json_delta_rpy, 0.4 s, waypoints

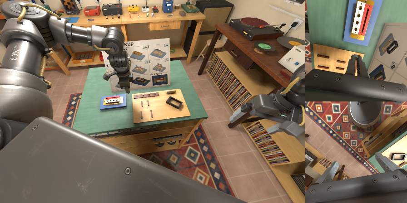R 390 -239 235, 0 0 -100, 0 100 0, 110. L 482 320 95, 1 0 -100, 87 49 1, 8. Base. Head 21 54. Camera 119 25 594, 55 21 -81, 35 -94 0

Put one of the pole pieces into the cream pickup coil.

{"right": {"position": {"x": 0.1, "y": 0.5, "z": 0.7}, "rotation": {"roll": 0.0, "pitch": -0.1, "yaw": 0.0}}, "left": {"position": {"x": -50.3, "y": 53.3, "z": -8.2}, "rotation": {"roll": 0.0, "pitch": 0.4, "yaw": 0.0}, "grip": 0.00}}
